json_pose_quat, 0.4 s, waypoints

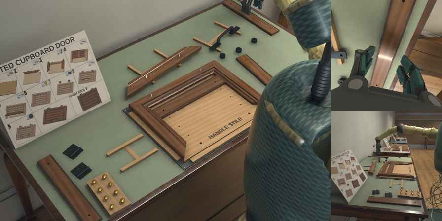R 900 -698 53, 0 0 -100, 0 -100 0, 68. Base. Camera -433 893 1361, 56 -44 -70, -62 -79 1
{"arm": {"position": [0.900, -0.698, 0.053], "rotation": [0.000, 1.000, 0.000, -0.002], "gripper": 0.068}, "base": [0.000, 0.000, 0.000]}

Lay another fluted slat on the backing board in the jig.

{"arm": {"position": [0.902, -0.696, 0.013], "rotation": [0.001, 1.000, 0.001, -0.001]}}
